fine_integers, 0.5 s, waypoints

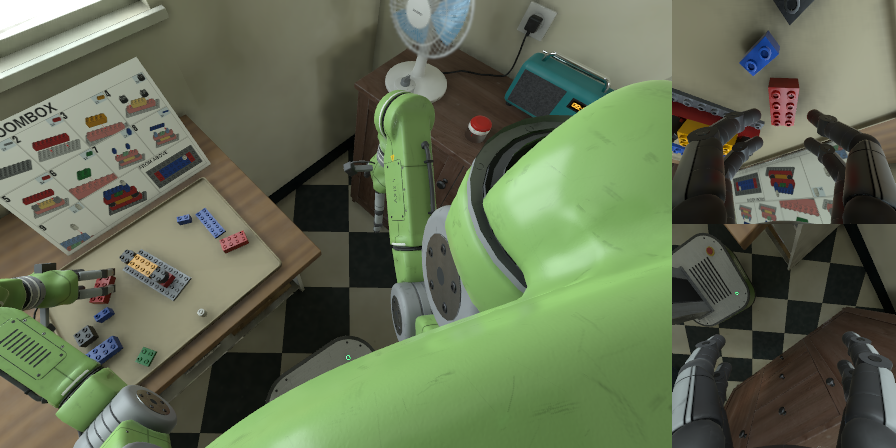R 360 -330 917, 3 1 -100, 89 -45 2, 126, tips 18 -74 147, 18 74 147, -18 74 147, -18 -74 147. L 562 313 849, 37 -22 -90, 51 86 -1, 51, tips 19 33 147, 18 -34 146, -18 -33 147, -18 33 147. Base. Camera 87 -34 1538, 39 -25 -89, -54 -84 0
35960,-32999,91721,26654,16483,556,12610,1842,-7382,14668,1842,7364,14674,-1842,7364,14674,-1842,-7364,14674,56178,31315,84921,7120,26166,-1695,5069,1873,3306,14687,1842,-3363,14638,-1842,-3293,14676,-1842,3287,14672,0,0,0

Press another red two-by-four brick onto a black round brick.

35946,-33041,91708,26651,16481,571,12610,1842,-7381,14669,1842,7362,14675,-1842,7362,14675,-1842,-7362,14675,56280,31213,84349,7099,26163,-1594,4142,1873,2806,14687,1842,-2863,14638,-1842,-2793,14676,-1842,2787,14672,-6,10,-1
